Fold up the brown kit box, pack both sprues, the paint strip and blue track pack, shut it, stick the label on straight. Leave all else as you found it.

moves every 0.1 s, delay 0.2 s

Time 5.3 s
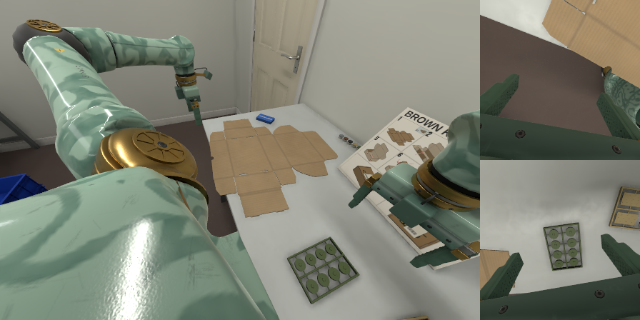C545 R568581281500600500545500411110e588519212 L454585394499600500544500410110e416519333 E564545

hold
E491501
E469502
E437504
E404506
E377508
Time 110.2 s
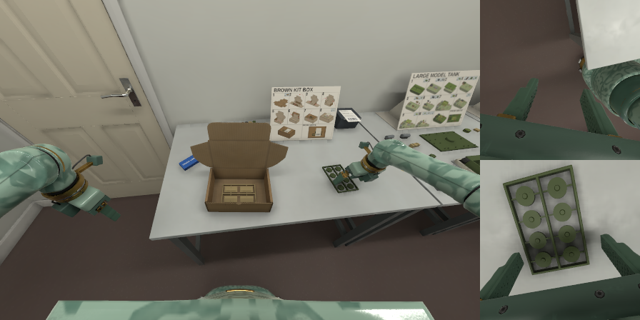C549 R614645346497599517599500516109e622567269 L403615295500600501594501466060e368572233 E500549

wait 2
R499500500
hold
R499500500
hold
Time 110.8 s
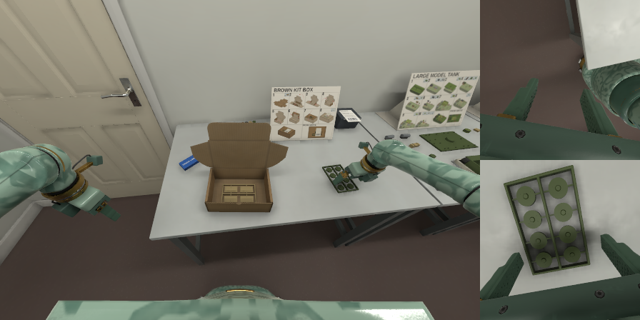C549 R614645347497598517599500517109e622567269 L403615295500600501594501466060e368572233 E500549

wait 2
R496500499
R493502498500501500500
R495504498
R498506499
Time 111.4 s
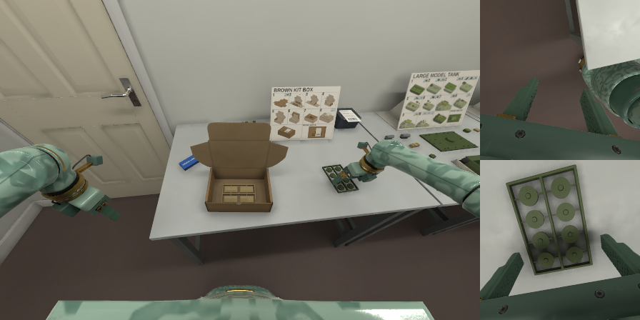C549 R613645346497598517599500516109e622567269 L403615295500600501594501466060e368572233 E500549

R500507500
R500508500500500500496
R500506500
R500503500
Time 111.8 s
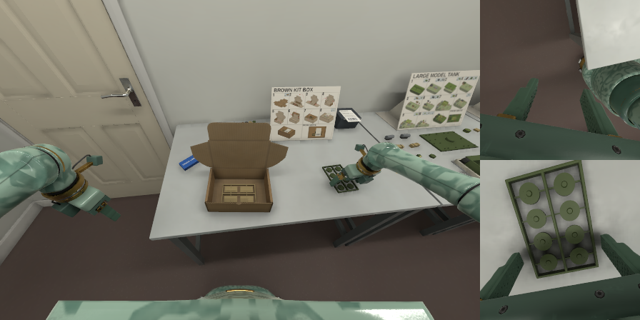C549 R612648346497599517599500516109e621568269 L403615295500600501594501466060e368572233 E500549

hold
hold
R500500500500500500495
hold
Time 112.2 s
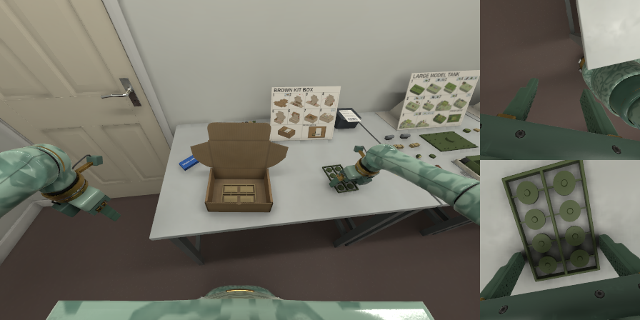C549 R612650346497599517599500516105e621569270 L403615295500600501594501466060e368572233 E500549

R500499499500500500495
R500499499
R500500500500500500495
R500500500
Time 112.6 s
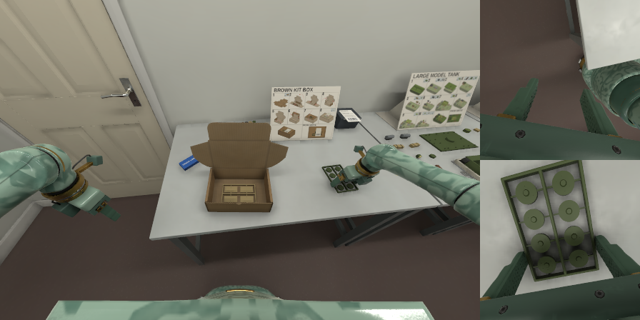C549 R612650346497599517599500516095e621569270 L403615295500600501594501466060e368572233 E500549

hold
hold
R500488499500500500495
R498476497500499500500
R492469488500494500500
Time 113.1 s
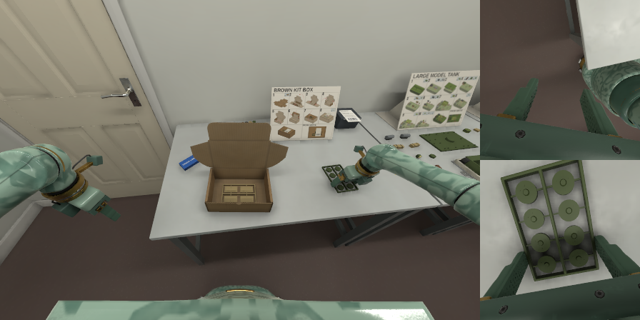C549 R612650346497599517599500516093e621569270 L403615295500600501594501466060e368572233 E500549

R485467478500490501500
R478466468500486501500
R473466461499482501500
R471467459499481501500
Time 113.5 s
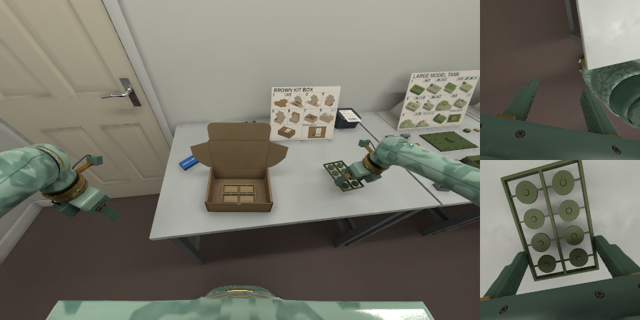C549 R607636339496598517597500526093e627563264 L403615295500600501594501466060e368572233 E500549

R469468461499481501500
R462475471499481500500
R455484484499481500500
R447493497499481501500
